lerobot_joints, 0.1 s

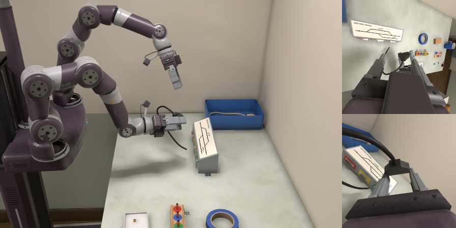R joints -19 0 74 88 7 -66 125, 543 -49 220, 97 22 -11, 22 -57 79, 54. L joints -7 17 8 86 28 49 -14, 541 46 345, 32 -40 -86, -17 -91 37, 72. Torso joints 699. Base. Camera 404 -1249 958, 7 86 -50, 100 -8 0
{"right_j1.pos": -18.8, "right_j2.pos": 0.2, "right_j3.pos": 73.8, "right_j4.pos": 87.7, "right_j5.pos": 6.5, "right_j6.pos": -65.9, "right_j7.pos": 125.3, "right_grip.pos": 57, "left_j1.pos": -7.4, "left_j2.pos": 17.2, "left_j3.pos": 8.3, "left_j4.pos": 85.6, "left_j5.pos": 28.2, "left_j6.pos": 49.3, "left_j7.pos": -13.8, "left_grip.pos": 76, "t1.pos": 699.1, "forward.pos": 0.0, "left.pos": 0.0, "turn_left.pos": 0.0}

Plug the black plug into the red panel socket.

{"right_j1.pos": -20.0, "right_j2.pos": 4.9, "right_j3.pos": 76.1, "right_j4.pos": 81.4, "right_j5.pos": 6.8, "right_j6.pos": -75.0, "right_j7.pos": 128.9, "right_grip.pos": 47, "left_j1.pos": -7.4, "left_j2.pos": 17.2, "left_j3.pos": 8.3, "left_j4.pos": 85.6, "left_j5.pos": 28.3, "left_j6.pos": 49.4, "left_j7.pos": -13.8, "left_grip.pos": 76, "t1.pos": 699.1, "forward.pos": 0.0, "left.pos": -0.1, "turn_left.pos": 0.0}
